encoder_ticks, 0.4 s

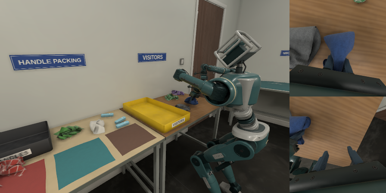R joints 99 59 -81 110 -80 103 21, 420 -269 952, 1 0 -100, 51 -86 0, 61. L joints 105 2 -110 104 -102 70 101, 409 -70 830, 36 -4 -93, -9 -100 1, 21. Torso joints 283. Base. Camera -289 1059 1287, 76 -58 -30, -61 -79 -2
3169,2723,1122,3294,1133,3221,2290,61,3246,2066,798,3233,887,2843,3196,21,283,0,0,2048

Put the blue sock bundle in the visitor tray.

3169,2723,1122,3294,1133,3221,2290,61,3297,2109,850,3234,951,2881,3135,21,283,0,0,2048
